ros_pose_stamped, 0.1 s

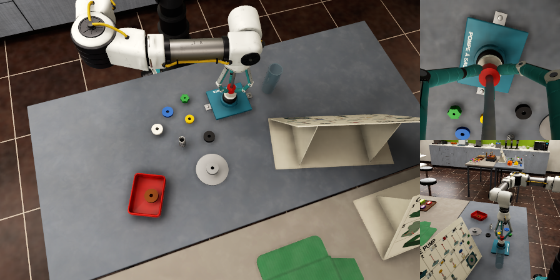R 489 22 917, -1 0 -100, 92 -39 0, 23, tips 0 -18 199, 15 9 199, -16 9 199. Base. Camera 934 -310 1791, -32 19 -93, 43 90 4
pose: {position: {x: 0.4888, y: 0.0224, z: 0.9166}, orientation: {x: -0.835, y: -0.551, z: 0.003, w: 0.001}}
gripper: {position: 0.0233}
thumb: {thumb_x: 0.0000, thumb_y: -0.0183, thumb_z: 0.1986}
index: {index_x: 0.0154, index_y: 0.0089, index_z: 0.1988}
middle: {middle_x: -0.0159, middle_y: 0.0085, middle_z: 0.1991}
base: {forward: 0.0000, left: 0.0000, turn_left: 0.000}

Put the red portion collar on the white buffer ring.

pose: {position: {x: 0.4887, y: 0.0223, z: 0.9046}, orientation: {x: -0.834, y: -0.551, z: 0.001, w: 0.001}}
gripper: {position: 0.0097}
thumb: {thumb_x: 0.0000, thumb_y: -0.0174, thumb_z: 0.1981}
index: {index_x: 0.0139, index_y: 0.0074, index_z: 0.1984}
middle: {middle_x: -0.0144, middle_y: 0.0070, middle_z: 0.1986}
base: {forward: 0.0001, left: -0.0002, turn_left: 0.000}
